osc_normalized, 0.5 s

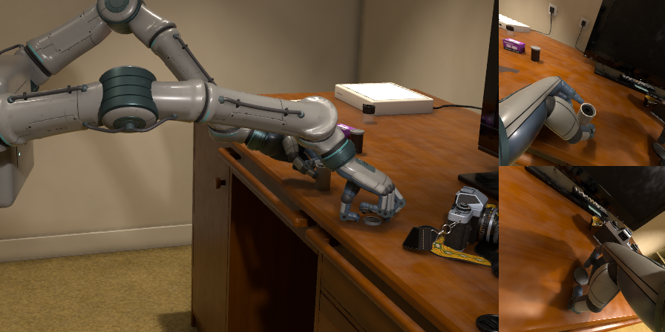R 779 -176 -2, 4 0 -100, 98 -20 4, 21, tips 17 20 105, 16 76 105, 6 36 87, -9 31 78, -18 32 70. L 720 26 40, 59 -61 -53, -72 -69 0, 26, tips 15 -17 122, 16 -79 123, 6 -36 86, -8 -32 78, -18 -32 71. Camera 414 -1581 525, 9 95 -28, 100 -9 3

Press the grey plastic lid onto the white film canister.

[0.000, 0.000, 0.000, 0.000, 0.000, 0.000, 0.81, -0.001, 0.036, 0.000, 0.006, -0.046, 0.003, 0.000, 0.000, 0.000, 0.000, 0.000, 0.000, 0.000, 0.000, 0.000, 0.000, 0.000, 0.000, 0.000, 0.000, 0.000, 0.45, 0.000, 0.000, 0.000, 0.000, 0.000, 0.000, 0.000, 0.000, 0.000, 0.000, 0.000, 0.000, 0.000, 0.000, 0.000]
